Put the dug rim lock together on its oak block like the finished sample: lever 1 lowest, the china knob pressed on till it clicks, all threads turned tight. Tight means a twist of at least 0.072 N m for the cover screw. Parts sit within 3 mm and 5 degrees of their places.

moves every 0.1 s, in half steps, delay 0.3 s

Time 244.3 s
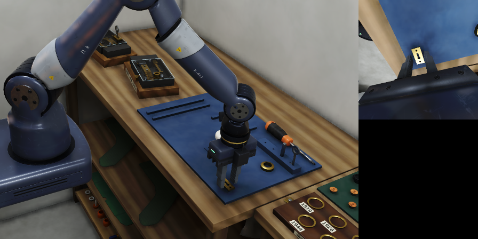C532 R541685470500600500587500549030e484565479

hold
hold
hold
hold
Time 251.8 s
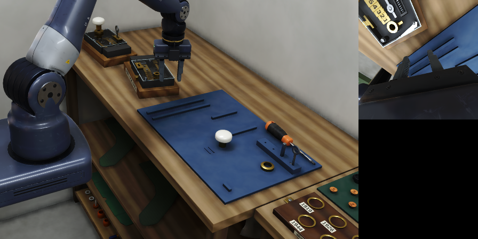C532 R507670574499600499599501513046e461559527

R586500392500516500500
R584500394500516500500
R584498392498514499500
R584500394499514498500
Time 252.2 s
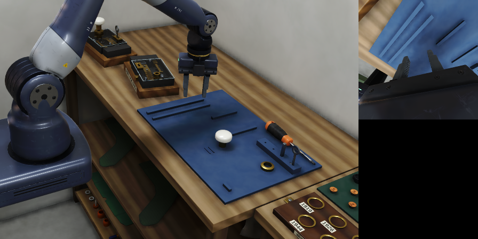C532 R525670550499600500600501502046e469559516

R586504392499516498500
R585508394500516500500
R583524396500514500500
R581540397498514499500
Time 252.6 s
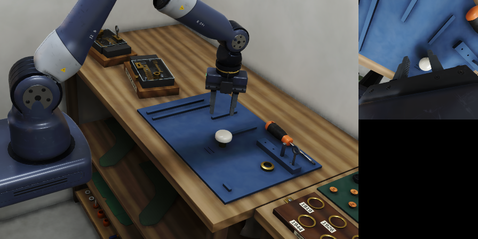C532 R544670526499600500600500490046e478562506

R571550409498512499500
R558550426499510498500
R534536455501506498500
R516520479501504498500
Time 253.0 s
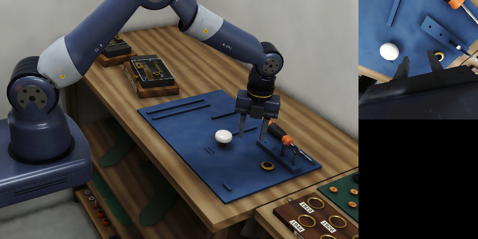C532 R562675503499600500598501479046e491572496

R504506493
hold
hold
hold
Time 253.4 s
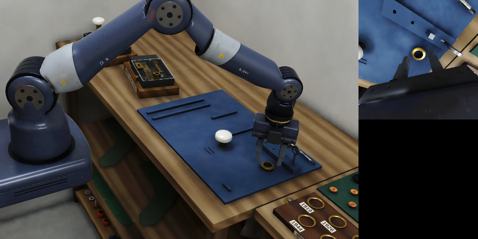C532 R571683491499600500596501474046e499582491

hold
hold
R498498501
R497498503
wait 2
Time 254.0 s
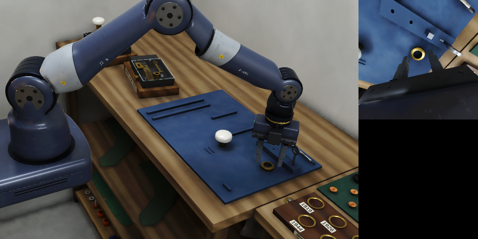C532 R571684491500600500596500473046e499581491

hold
R498508499
R498514499
R498514499
R498512499
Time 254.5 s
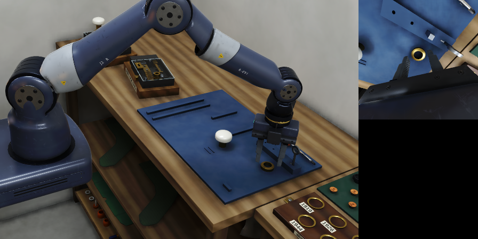C532 R571684492500600500596500473046e499581491

R498508499
R498504499
hold
R498500499500500500460
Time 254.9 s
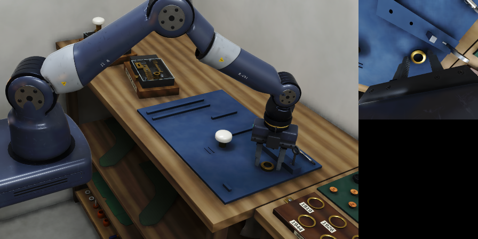C532 R571687492500600500596500473046e500583491

R498498499500500500460
R498498499500500500460
hold
hold
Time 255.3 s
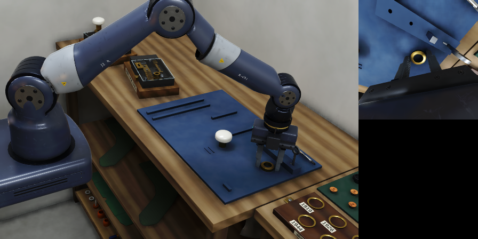C532 R571688492500600500596500473036e500583491

hold
R498490499
R498476501
R492450508
R480428522
R461422548500502500500
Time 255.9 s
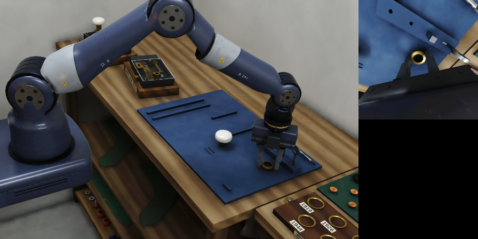C532 R571686492499600500596500473035e500583491

R442434572500504500500
R429456591500506500500
R420480601499506502500
R416492606499506502500
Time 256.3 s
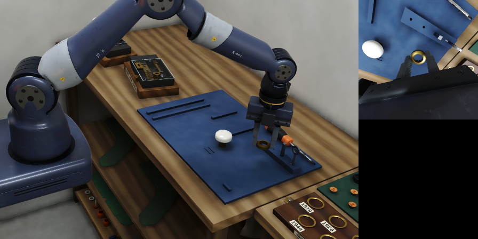C532 R565672500500600500596500472035e493574493

R417496604500506500500
R417498603502506501500
R417498603502506501500
R417500603502508501500
